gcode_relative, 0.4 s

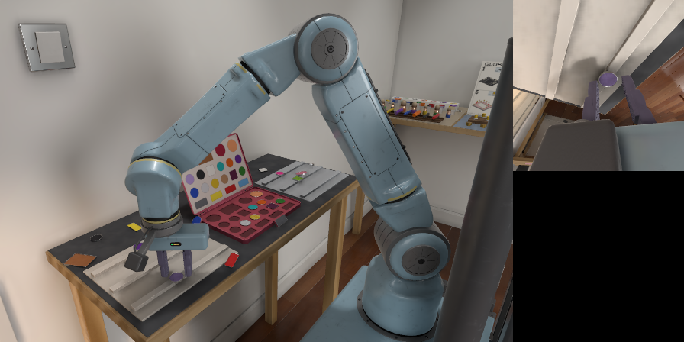R 385 336 33, 1 0 -100, -76 -65 -1, 31. Camera -72 631 441, 59 -71 -38, -77 -63 -1

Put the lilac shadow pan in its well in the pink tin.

G91 G1 X0.5 Y0.4 Z-6.1 A0.0 B0.3 C-0.1 S31.2
